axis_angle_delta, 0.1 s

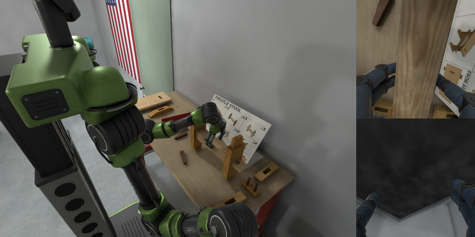R 183 -675 242, 13 -30 -94, 66 74 -15, 115, tips 0 -67 146, 12 66 147, -12 66 147. L 565 -138 159, -2 3 -100, 100 6 -2, 50, tips 0 34 145, 12 -33 147, -12 -34 147. Base. Camera 19 -649 833, 43 70 -57, 84 -54 -2

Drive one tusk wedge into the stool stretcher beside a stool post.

right position: -0.1 0.0 0.0; gripper: 11.6; thumb: 0.0 0.0 0.0; index: 0.0 0.0 0.0; middle: 0.0 0.0 0.0
left position: 0.0 0.0 -0.3; rotation: 0.90 -0.44 0.00 0.5; gripper: 3.5; thumb: 0.0 -3.0 -1.0; index: 0.0 2.1 -0.5; middle: 0.0 2.3 -0.6
base: 0.0 0.0 0.0
